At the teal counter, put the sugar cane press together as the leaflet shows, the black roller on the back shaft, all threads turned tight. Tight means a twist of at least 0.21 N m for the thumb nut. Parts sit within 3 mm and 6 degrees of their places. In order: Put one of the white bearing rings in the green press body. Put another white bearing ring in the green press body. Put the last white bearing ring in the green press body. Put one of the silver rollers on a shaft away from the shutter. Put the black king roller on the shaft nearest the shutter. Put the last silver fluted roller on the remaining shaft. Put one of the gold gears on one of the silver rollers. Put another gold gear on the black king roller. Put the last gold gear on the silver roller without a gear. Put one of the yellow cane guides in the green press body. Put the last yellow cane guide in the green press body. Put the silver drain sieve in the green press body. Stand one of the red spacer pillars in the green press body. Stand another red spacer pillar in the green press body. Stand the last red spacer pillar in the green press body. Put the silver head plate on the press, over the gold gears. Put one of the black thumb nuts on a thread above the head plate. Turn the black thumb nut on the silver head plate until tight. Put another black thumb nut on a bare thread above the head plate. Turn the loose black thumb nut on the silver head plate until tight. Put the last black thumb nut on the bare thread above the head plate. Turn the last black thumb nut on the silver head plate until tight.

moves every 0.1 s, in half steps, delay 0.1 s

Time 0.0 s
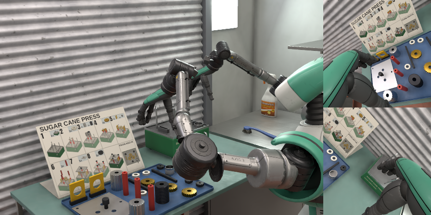C515 R535596656501600500419501559096t515488623i521606624m504606625r487607622l472604602e625592659 L493599573500600499582499442096t515512623i521394624m504394625r487393622l472396602e517593486

hold
B502501503
B508503511
B516506523
R492502499 B524509534
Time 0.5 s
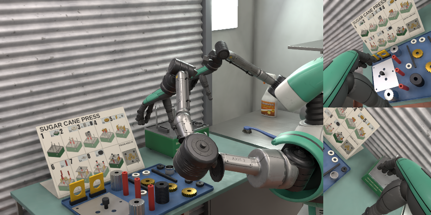C515 R530595654500600500417500556096t515488623i521606624m504606625r487607622l472604602e618592660 L490598570500600499583500445096t515512623i521394624m504394625r487393622l472396602e515593483

B530511542
B534513547
B535514550
B535514550
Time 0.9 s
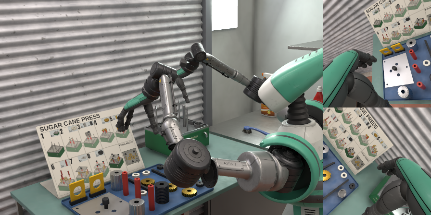C515 R501596644501600500411501546096t515488623i521606624m504606625r487607622l472604602e590592661 L472599556501600499590499456096t515512623i521394624m504394625r487393622l472396602e510594473

B532513547
B528511540
B521508530
B514505519
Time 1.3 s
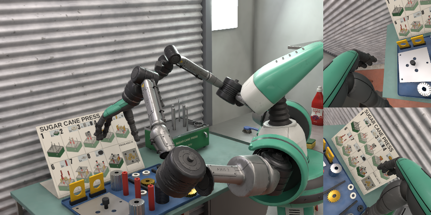C515 R478596631501600500406501535096t515488623i521606624m504606625r487607622l472604602e565592659 L459599540501600500594499466096t515512623i521394624m504394625r487393622l472396602e507594463

hold
hold
hold
hold
